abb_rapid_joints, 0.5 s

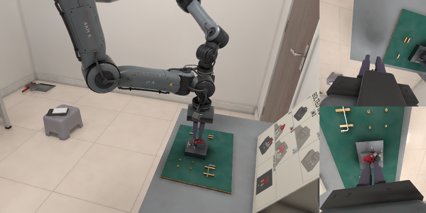R joints 2 -6 -37 77 26 -81 -83, 369 -8 70, 0 0 -100, -100 -6 0, 12. L joints 46 41 -85 96 -66 -34 136, 362 202 122, 0 0 -100, 0 -100 0, 20. Torso joints 654. Base. Camera 380 -805 629, -18 85 -49, 97 22 3
T_ROB_R: MoveAbsJ [1.7,-6.2,-36.5,76.7,26.5,-80.9,-82.7], vmax, fine, tool0;
T_ROB_R: g_MoveTo 12.2;
T_ROB_L: MoveAbsJ [46.0,41.1,-84.9,96.1,-66.1,-34.3,136.0], vmax, fine, tool0;
T_ROB_L: g_MoveTo 19.7;
Set_torso [654.0];
Set_base [0.0,0.0,0.0];

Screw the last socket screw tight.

T_ROB_R: MoveAbsJ [1.6,-0.7,-35.9,80.5,-2.7,-81.9,-109.7], vmax, fine, tool0;
T_ROB_R: g_MoveTo 0.2;
T_ROB_L: MoveAbsJ [46.0,41.2,-84.9,96.2,-66.1,-34.3,136.0], vmax, fine, tool0;
